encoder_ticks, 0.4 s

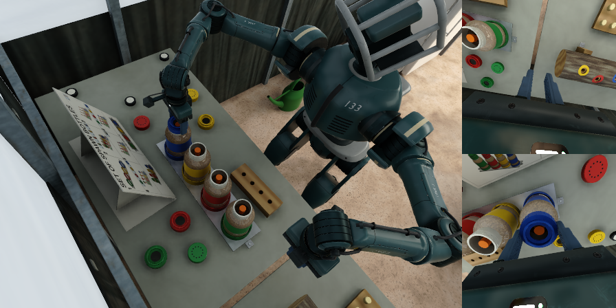R joints 105 50 -102 91 100 -90 -137, 498 -278 171, -1 0 -100, -5 -100 0, 65. L joints 108 45 -88 81 100 -107 38, 509 276 283, 0 0 -100, 0 100 0, 23. Torso joints 353. Base. Camera 798 262 996, -39 -36 -85, -80 59 12
3239,2620,890,3084,3183,1026,485,65,3276,2563,1051,2971,3191,833,2479,23,353,0,0,2048

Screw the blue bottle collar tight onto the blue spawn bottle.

3255,2618,860,3086,3192,1042,1089,50,3277,2561,1051,2968,3192,831,2479,23,351,0,0,2048
